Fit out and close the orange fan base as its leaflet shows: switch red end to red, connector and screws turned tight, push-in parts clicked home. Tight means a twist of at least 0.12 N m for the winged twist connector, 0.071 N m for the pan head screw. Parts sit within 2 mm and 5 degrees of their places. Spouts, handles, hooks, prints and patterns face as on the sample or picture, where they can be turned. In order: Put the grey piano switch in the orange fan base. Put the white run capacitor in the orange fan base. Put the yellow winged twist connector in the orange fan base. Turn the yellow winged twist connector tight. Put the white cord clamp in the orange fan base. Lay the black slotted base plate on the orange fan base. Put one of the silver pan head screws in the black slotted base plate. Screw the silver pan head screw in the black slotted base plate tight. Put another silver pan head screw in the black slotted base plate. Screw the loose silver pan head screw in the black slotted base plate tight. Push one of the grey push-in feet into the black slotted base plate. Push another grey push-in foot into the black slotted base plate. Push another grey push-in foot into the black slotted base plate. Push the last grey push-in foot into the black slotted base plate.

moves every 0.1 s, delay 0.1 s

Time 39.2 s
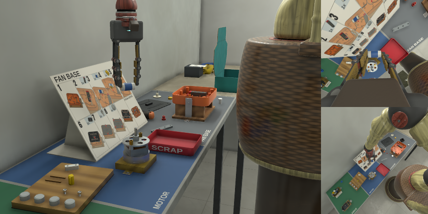C516 R478549505500600499590501544045e533389496

R530498548501489499500
R530499548501489500500
R531499548501489500500
R531499548501489500500
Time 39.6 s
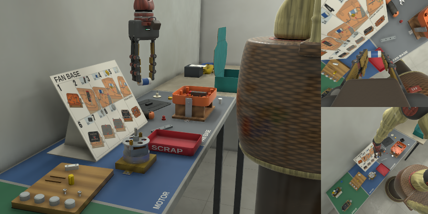C516 R490549525500600499581501558045e539388508

R531499548501490499500
R531499547501490499500
R530498548501489500500
R530499548501489500500
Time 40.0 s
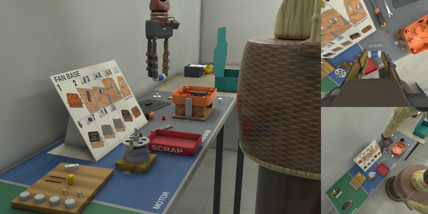C516 R502549545500600499571501570045e546388519

R531499548501490499500
R531499548501490499500
R530499548501490500500
R530500548501489500500
